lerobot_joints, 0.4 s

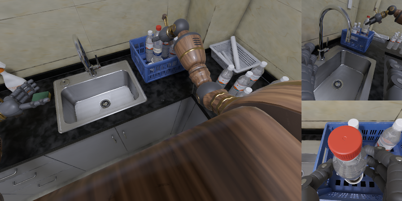R joints 40 20 66 28 -59 74, 816 -403 1074, 75 7 -66, 10 -99 1, 51, tips 0 -37 145, 23 29 146, 0 32 147, -23 28 146. L joints 31 25 52 108 -81 4, 684 273 1066, 40 -91 -7, -91 -41 12, 126, tips 0 76 145, 23 -74 147, 0 -74 147, -23 -74 147. Torso joints 883. Camera 115 -30 1594, 50 -23 -83, -41 -91 0
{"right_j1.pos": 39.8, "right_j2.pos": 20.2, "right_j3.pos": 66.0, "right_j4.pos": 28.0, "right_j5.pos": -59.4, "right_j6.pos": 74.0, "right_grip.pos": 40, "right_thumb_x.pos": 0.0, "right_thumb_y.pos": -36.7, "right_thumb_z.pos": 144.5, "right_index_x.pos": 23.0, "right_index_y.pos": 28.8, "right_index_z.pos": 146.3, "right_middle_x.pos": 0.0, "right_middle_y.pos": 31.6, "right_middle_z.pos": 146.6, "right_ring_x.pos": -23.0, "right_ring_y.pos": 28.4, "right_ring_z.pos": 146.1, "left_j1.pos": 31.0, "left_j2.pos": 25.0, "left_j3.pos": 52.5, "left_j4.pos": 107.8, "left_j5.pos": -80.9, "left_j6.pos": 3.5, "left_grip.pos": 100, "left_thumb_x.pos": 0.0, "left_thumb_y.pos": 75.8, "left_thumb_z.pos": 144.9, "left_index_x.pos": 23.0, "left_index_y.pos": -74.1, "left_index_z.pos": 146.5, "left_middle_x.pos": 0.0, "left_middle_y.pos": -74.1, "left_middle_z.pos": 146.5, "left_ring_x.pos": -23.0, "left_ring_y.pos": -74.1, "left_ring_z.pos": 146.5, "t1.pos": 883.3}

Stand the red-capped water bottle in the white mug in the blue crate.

{"right_j1.pos": 38.6, "right_j2.pos": 19.8, "right_j3.pos": 64.8, "right_j4.pos": 27.9, "right_j5.pos": -57.5, "right_j6.pos": 73.4, "right_grip.pos": 28, "right_thumb_x.pos": 0.0, "right_thumb_y.pos": -14.4, "right_thumb_z.pos": 139.4, "right_index_x.pos": 23.0, "right_index_y.pos": 17.5, "right_index_z.pos": 143.8, "right_middle_x.pos": 0.0, "right_middle_y.pos": 18.6, "right_middle_z.pos": 143.9, "right_ring_x.pos": -23.0, "right_ring_y.pos": 17.9, "right_ring_z.pos": 144.1, "left_j1.pos": 30.8, "left_j2.pos": 25.0, "left_j3.pos": 52.9, "left_j4.pos": 107.9, "left_j5.pos": -80.9, "left_j6.pos": 3.6, "left_grip.pos": 100, "left_thumb_x.pos": 0.0, "left_thumb_y.pos": 75.8, "left_thumb_z.pos": 144.9, "left_index_x.pos": 23.0, "left_index_y.pos": -74.1, "left_index_z.pos": 146.5, "left_middle_x.pos": 0.0, "left_middle_y.pos": -74.1, "left_middle_z.pos": 146.5, "left_ring_x.pos": -23.0, "left_ring_y.pos": -74.1, "left_ring_z.pos": 146.5, "t1.pos": 883.5}
